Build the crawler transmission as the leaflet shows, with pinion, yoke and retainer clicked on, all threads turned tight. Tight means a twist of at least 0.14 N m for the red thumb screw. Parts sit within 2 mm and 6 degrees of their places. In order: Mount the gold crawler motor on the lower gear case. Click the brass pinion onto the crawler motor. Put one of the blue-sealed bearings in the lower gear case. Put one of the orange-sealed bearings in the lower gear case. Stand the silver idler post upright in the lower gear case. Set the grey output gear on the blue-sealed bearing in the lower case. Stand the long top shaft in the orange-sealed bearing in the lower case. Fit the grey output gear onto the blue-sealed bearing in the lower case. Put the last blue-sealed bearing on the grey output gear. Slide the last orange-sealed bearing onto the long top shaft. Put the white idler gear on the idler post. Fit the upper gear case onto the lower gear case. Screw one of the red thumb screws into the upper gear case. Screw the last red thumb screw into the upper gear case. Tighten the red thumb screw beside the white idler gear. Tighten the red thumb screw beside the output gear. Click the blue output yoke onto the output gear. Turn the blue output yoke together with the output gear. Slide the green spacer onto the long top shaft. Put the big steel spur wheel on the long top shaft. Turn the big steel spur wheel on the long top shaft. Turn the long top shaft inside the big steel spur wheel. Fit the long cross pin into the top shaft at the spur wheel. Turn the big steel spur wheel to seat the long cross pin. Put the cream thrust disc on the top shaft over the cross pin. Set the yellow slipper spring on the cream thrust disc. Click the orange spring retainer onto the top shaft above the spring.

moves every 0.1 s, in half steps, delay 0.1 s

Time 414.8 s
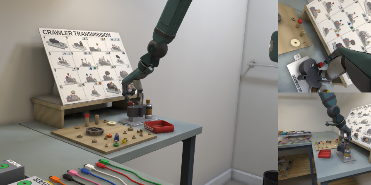C509 R497557573513598513408508537008t516531624i515563625m506544575e556429530

R469500489500496500500i499500500
R481500476500494500500i500501500
R486500469500494500500
R497500470t507507499
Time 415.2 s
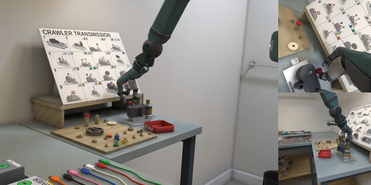C509 R493557570513598513406508534015t508523625i515563625m506544575e554430528

R519498472t509511498
R530498488500502500500t507511498
R529500512500504500500t502503499
R519500526500506500500t499499500
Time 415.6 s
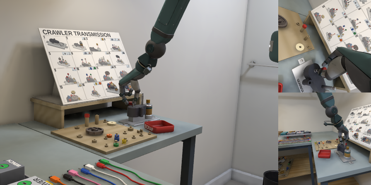C509 R496557567513598514407507535006t518533624i516565626m506544575e555427527

R517502532500506500500t498497501
R507502530t498498501
R485500526i500495499
R467500511
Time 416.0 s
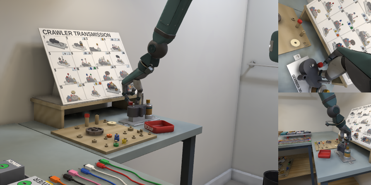C509 R497557573513598513408507537008t515531624i515563625m506544575e556428530

R469500489500496500500i500499500
R481500476500494500500
R486500469500494500500
R497498470500496500500t508506499
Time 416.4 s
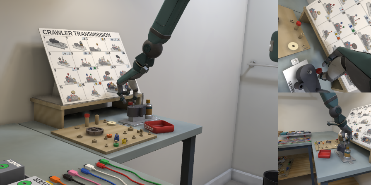C509 R493557570513598513406508535015t508523625i515563625m506544575e554430528

R519498472t510510499
R530498488500502500500t508511498
R529500512500506500500t502504499
R519500526500506500500t499499500
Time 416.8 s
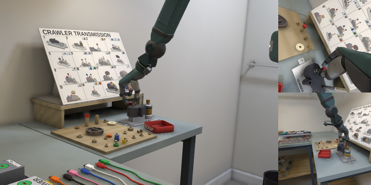C509 R496557567513598514407507535006t518533624i516564626m506544575e555427527

R516502530500506500500t497497501
R507502530
R485500526i500495499
R468500513
